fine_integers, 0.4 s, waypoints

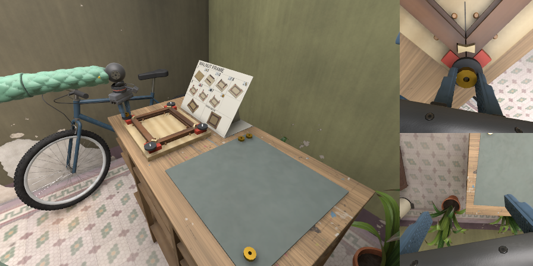R 678 -417 483, 0 0 -100, 0 100 0, 110. L 722 546 72, 0 0 -100, -97 -26 0, 28. Base. Camera 284 -330 519, 64 55 -54, 64 -77 -3
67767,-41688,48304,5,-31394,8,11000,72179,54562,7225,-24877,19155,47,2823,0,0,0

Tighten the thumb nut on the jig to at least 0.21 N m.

67766,-41692,48310,2,-31397,1,11000,72186,54584,7137,-20305,23951,40,17,2,2,0
